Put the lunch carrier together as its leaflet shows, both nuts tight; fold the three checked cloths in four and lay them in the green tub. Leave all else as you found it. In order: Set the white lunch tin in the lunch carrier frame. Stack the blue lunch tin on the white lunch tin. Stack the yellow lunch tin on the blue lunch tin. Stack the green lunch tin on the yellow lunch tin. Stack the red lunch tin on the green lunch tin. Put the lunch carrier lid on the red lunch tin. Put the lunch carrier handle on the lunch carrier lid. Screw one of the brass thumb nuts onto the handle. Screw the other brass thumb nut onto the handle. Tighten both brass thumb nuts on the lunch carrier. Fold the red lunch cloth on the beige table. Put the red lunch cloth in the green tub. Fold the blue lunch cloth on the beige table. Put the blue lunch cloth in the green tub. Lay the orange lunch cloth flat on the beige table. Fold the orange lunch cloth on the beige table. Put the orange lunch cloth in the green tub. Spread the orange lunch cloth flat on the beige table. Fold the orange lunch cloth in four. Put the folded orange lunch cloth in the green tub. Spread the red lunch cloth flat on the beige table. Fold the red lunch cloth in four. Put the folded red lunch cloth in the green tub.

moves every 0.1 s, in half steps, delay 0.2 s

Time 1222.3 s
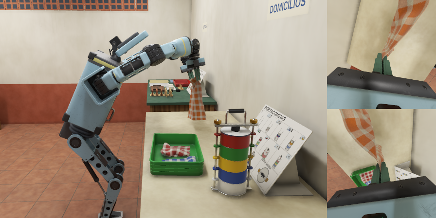C514 R552550652521597487598480502002e485509608 L548562709530594485406527481002e468512763

R523518492502496496500 L520486504520502502500
R519516494502496496500 L518486504520502502500
R519516494500496496500 L518488504518502504500
R517514496500498496500 L516488502516502504500
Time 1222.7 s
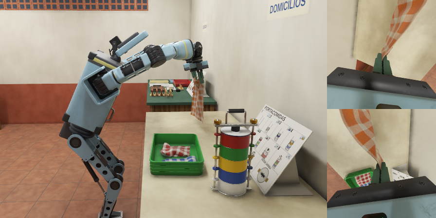C514 R558555650524597490597477506002e487512607 L553558711527596502404527488002e472512747

R515512495502498496500 L514492503514502501500
R513510495 L510492505512502501500
R506506499
L502498500
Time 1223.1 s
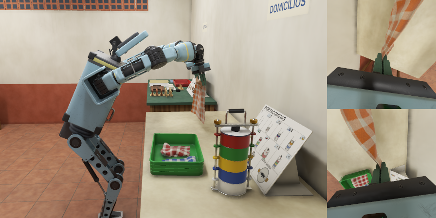C514 R561557649526596491596475507002e487514606 L556556711525596512404526492002e474514738

R500500500
hold
hold
R500500500
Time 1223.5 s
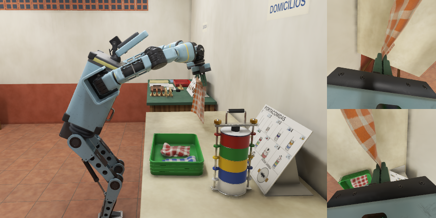C514 R562558649526596491596475507002e488514607 L557556711525596513404526492002e474514737

hold
hold
hold
hold
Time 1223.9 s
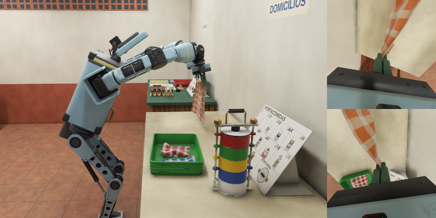C514 R562558649526596491596475507002e488514606 L557556711525596512404526492002e474514737

hold
hold
hold
hold
hold
